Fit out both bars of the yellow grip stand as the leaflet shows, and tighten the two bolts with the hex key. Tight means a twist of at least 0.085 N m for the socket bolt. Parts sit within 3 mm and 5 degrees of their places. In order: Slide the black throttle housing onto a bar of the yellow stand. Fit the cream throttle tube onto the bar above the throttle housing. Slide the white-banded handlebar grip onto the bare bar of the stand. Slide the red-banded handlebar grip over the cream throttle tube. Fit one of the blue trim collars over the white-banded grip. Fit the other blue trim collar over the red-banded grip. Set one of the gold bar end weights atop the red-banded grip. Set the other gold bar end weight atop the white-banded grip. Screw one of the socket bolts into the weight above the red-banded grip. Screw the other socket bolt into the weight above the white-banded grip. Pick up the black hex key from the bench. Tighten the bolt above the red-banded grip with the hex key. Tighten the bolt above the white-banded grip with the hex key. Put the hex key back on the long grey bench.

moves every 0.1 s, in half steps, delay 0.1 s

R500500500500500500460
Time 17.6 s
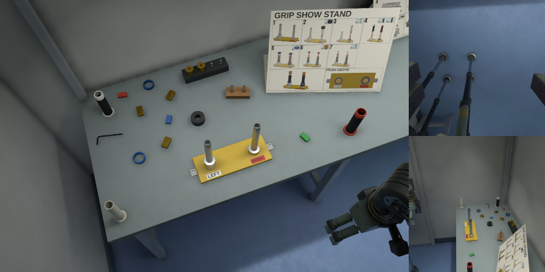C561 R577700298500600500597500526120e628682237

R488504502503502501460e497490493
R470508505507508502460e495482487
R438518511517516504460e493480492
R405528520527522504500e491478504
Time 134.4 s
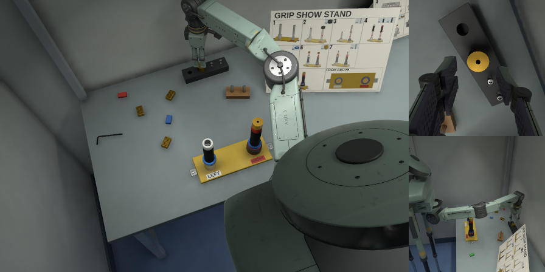C561 R485748471500600499519501598047e544691403

hold
hold
hold
hold
R500510500
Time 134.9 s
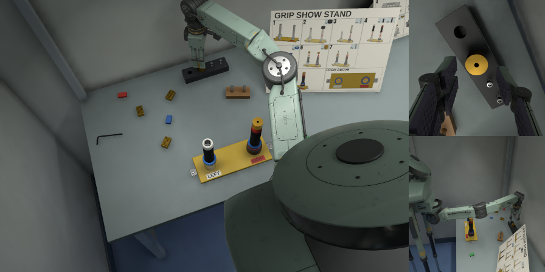C561 R484749471500600500519500598047e544692403

R500522500501500502500
R500536500
R500544500
R497538499
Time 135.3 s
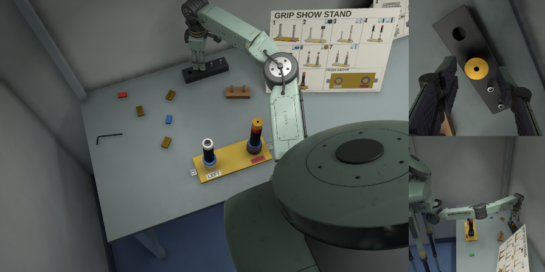C561 R485753471500600500519500598047e545694403

R497524499
R500510500
hold
hold
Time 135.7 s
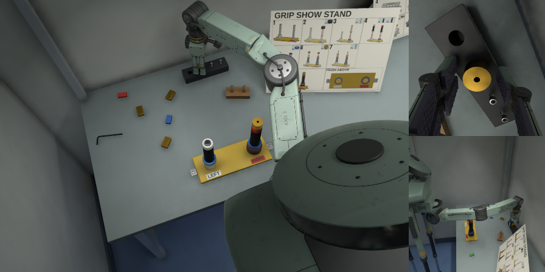C561 R484759471500600500519500598047e545696404

hold
R500500500500500500460
R500500500500500500460
R500500500500500500460
R500500500500500500460
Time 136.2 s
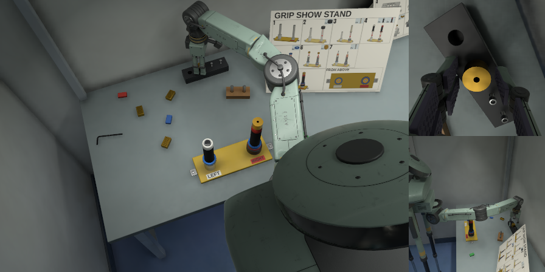C561 R484759471500600500519500598041e545696404

hold
hold
hold
hold
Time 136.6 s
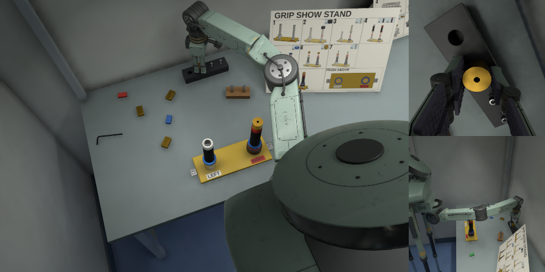C561 R484759471500600500519500598030e545696404

hold
hold
R500490500
R499478498
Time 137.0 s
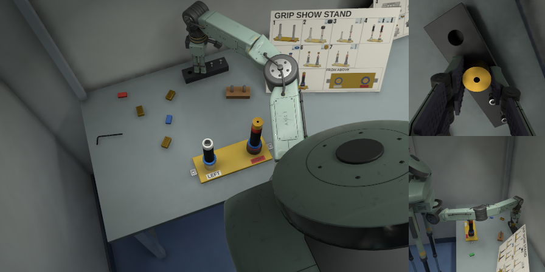C561 R484759471500600500519500598030e545696404

R498456490500496500500
R498440477500490500500
R499434449500478500500
R498436419500466500500
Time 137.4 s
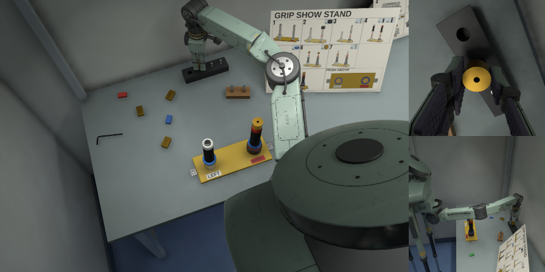C561 R484752469500600500516500599030e546692403

R495444394500454500500e565458479
R495450384498450501500
R496452379497446499500
R496454379497446499500e546492486
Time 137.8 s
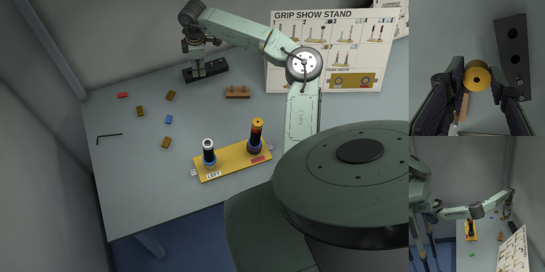C561 R483740449499600501487499599030e559683399

R494454380497446499500e539504491
R496454379498446501500e532496490
R495452377497446499500
R495452377497448499500
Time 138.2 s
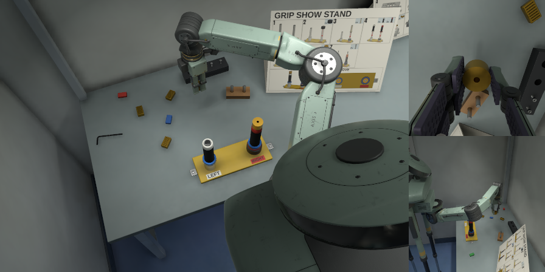C561 R482730424499600501451499587030e567680395

R493452378497446499500
R495452377498446501500
R494452376498444501500e494488496
R495454382497446499500e485492499
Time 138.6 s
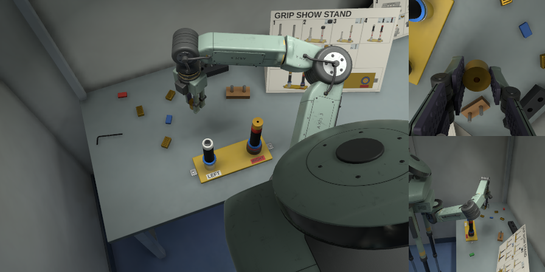C561 R481721399499600501422499563030e570675392

R494456384497448499500e475488501
R494458391497452499500e470486501
R495466416498464501500e473488502
R497478448498476501500
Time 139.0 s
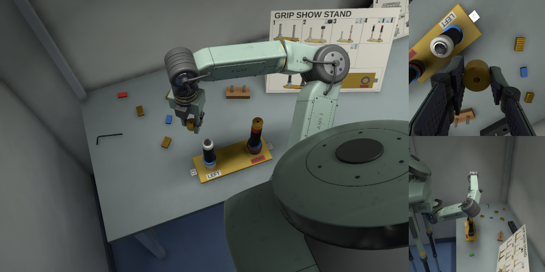C561 R480712376500600501405500531030e566673392

R499490475
R500496489
hold
R498498501500500500500
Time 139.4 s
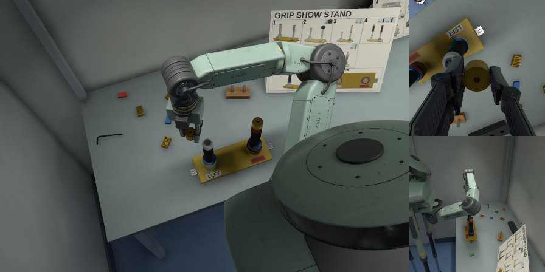C561 R480709369499600500402500521030e564672392

R500500500
R507504502
R518510502
R534520504500498500500
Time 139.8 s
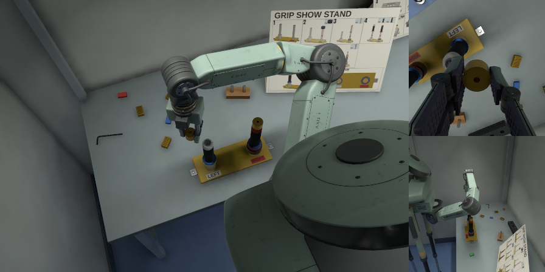C561 R480709369500600500402500521030e564672392

R547530505499498498500
R547534505
R536530503
R518522502
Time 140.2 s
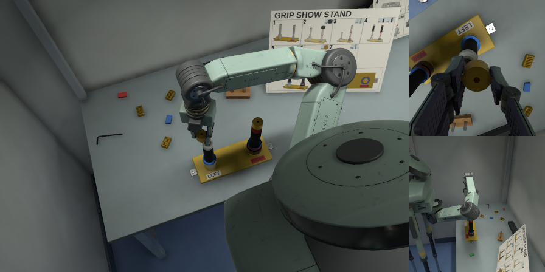C561 R488715370500600500402500520030e573677392

R507514502
hold
hold
hold
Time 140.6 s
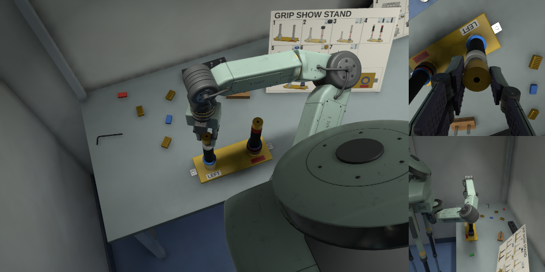C561 R491718370500600500402500520030e575679392

R500502500502506499500
R502508499502520499500
R502510499501530502500
R499508498501534502500
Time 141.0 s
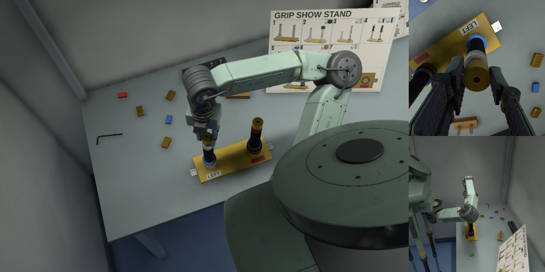C561 R491719370501600501403501525030e576678391

R499506498500532500500
R501504497499534498500
R502500499498534501500
R504502499498534501500
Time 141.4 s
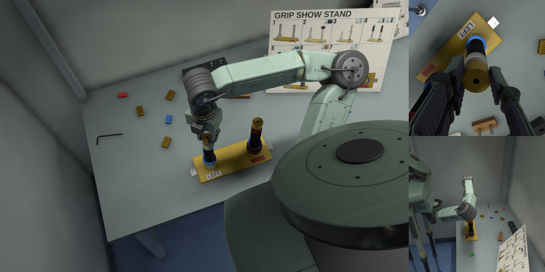C561 R491720369500600501412500547029e578673388

R503502501500534500500
R503502501501534497500
R503500501501534497500
R501502502500532500500
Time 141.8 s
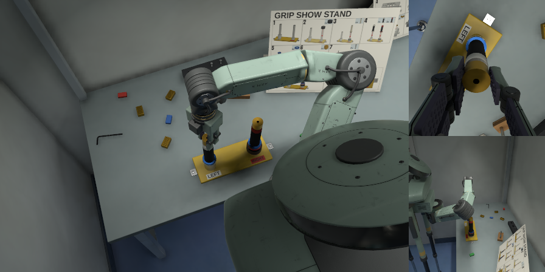C561 R491720369500600500426500567029e580669384

R501502502500532500500
R503504501500534500500
R502504499501526497500
hold
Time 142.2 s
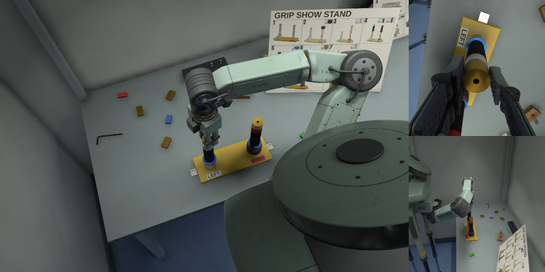C561 R491721369499600500444500583029e581665380

hold
R503498501500500500500
hold
hold
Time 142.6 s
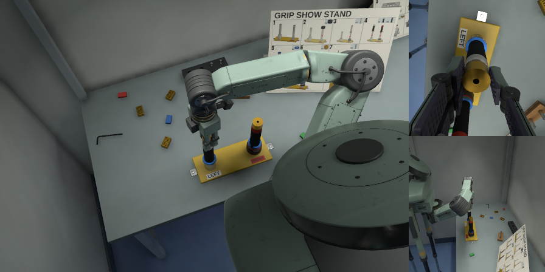C561 R491721369500600500449500586029e580663379

R503500501500500500518
hold
hold
hold
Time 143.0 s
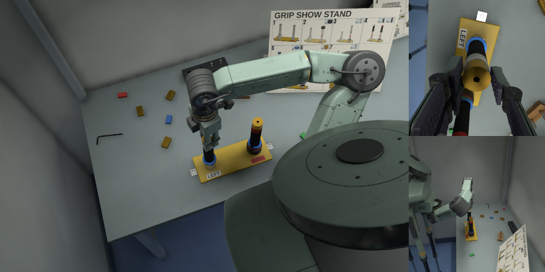C561 R491721370499600500449500586036e581663379

hold
hold
hold
hold
R499486498e492512512
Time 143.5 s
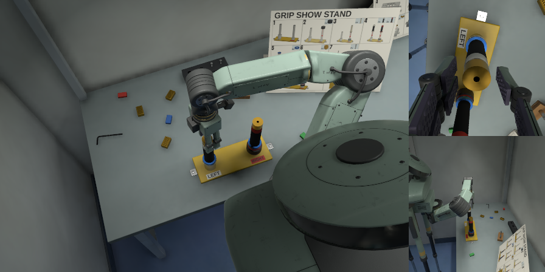C561 R491721370500600500449500586047e581663379

R500470500502498499500e490524523
R501452514500490500500e491522521
R507446536499480498477e497518514
R518460568499462498500e505534519
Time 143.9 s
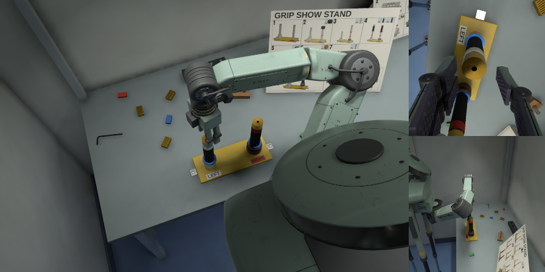C561 R491714371500600500445500584047e580667383

R525478598500444500500e510558531
R531494617500434500500e511570534
R532500627502430499500e512552521
R532502627502430499500e514522503
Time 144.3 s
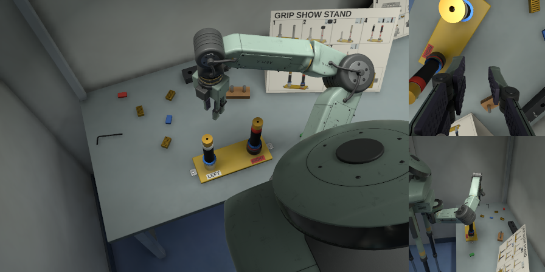C561 R497710391500600499417500556024e582677388

R536500630502428499500e509504496
R536500630502426499500e503504501
R534500631502426499500e493502505
R531502630503426501500e484500508
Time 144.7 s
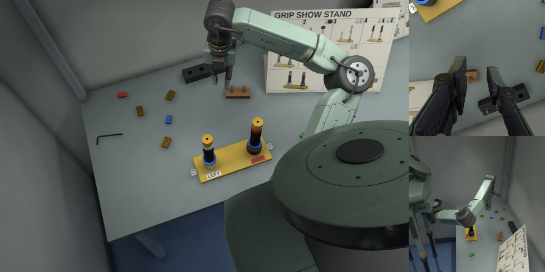C561 R504710417500600499400500509024e583681389

R528508627503428501500e477498511
R515526616504430500500e468512521
R498548606504428499500
R477574595504428499500e451538534
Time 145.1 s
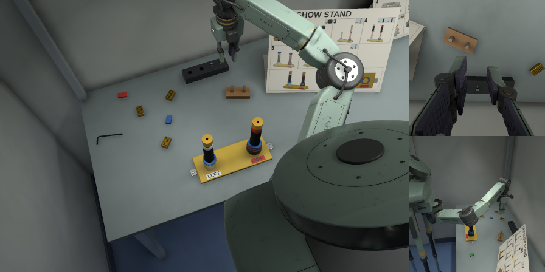C561 R508713442500600499408499460024e578682392

R463590587503426501500e446530532
R459596582503426501500
R459596582504428500500
R458594579504432500500
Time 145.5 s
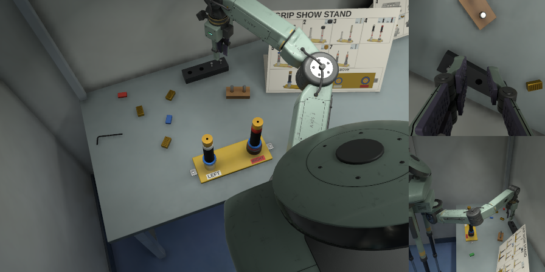C561 R502730459500600499440499420024e567689399

R460590574503434501500
R471568557502450499500
R480544538504466499500
R490520519504484500500
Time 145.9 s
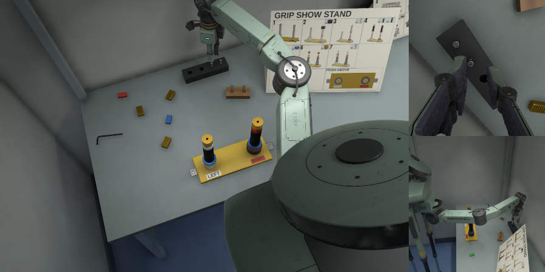C561 R495747472501600498476499403024e552699404

hold
hold
R498500501
R498502501
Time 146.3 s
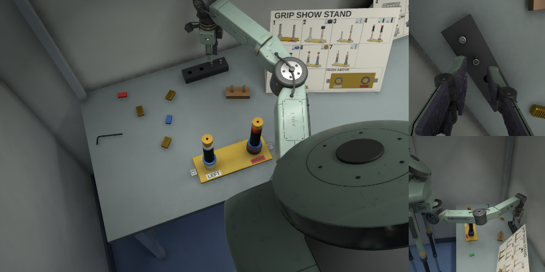C561 R494748474500600500480500402024e550700404

R498510501
R500522500
R500538500
R503546501
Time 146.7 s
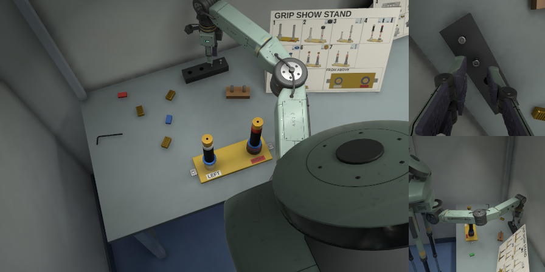C561 R494751474500600500480500402024e551701405

R500540500
R500526500501498502500
hold
R503502501
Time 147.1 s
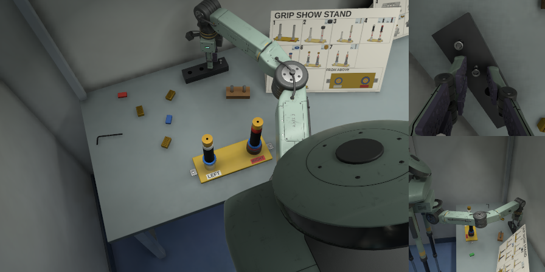C561 R494758474500600500481500402024e552705405

hold
hold
R500500500500502500476
hold
R500500500500500500500
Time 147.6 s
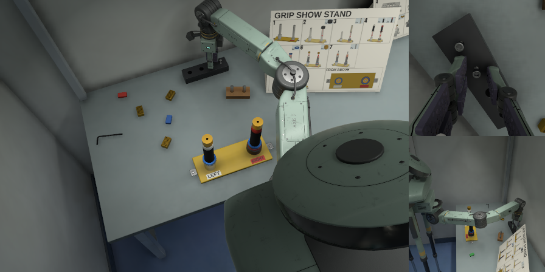C561 R494758474500600500480500402023e552705405

hold
hold
hold
hold
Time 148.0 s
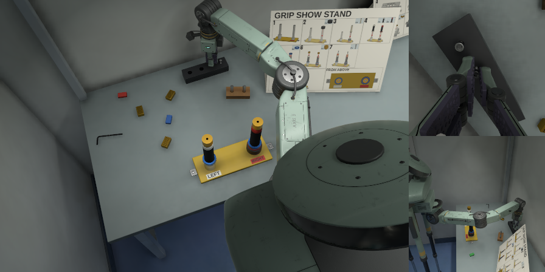C561 R494758474500600501481500402005e552705405

hold
hold
hold
hold
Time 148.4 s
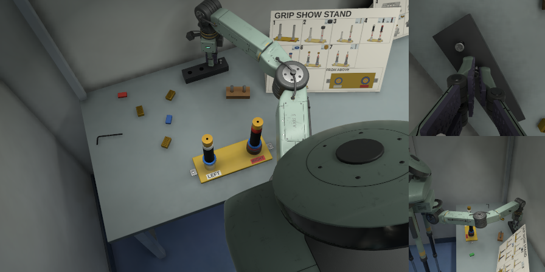C561 R494758474500600501481501402004e552705405

hold
R500494500
R500484500
R500466500
R499452498
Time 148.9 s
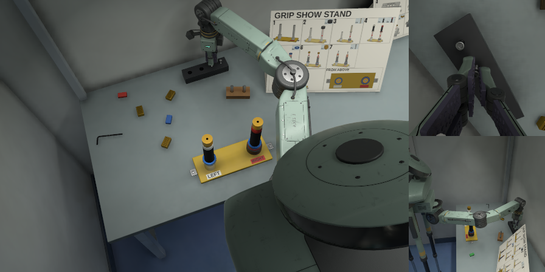C561 R494756474500600500481500402004e552704405

R498436494500496500500
R494428485500492500500
R488430458499482498500
R481434428499470498500
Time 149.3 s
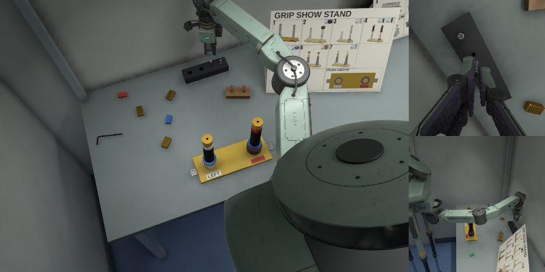C561 R493743472500600501485501401004e551698404

R476442404498460501500
R470446391498456501500
R469450383498452501500
R468448384497452499500
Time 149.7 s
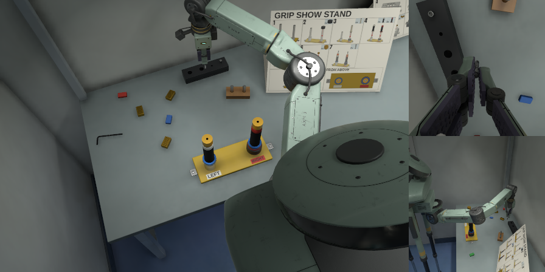C561 R488731452500600501513501401004e559692401

R470450385497452499500
R468450386497452499500
R469450383497452499500
R468448384496452501500
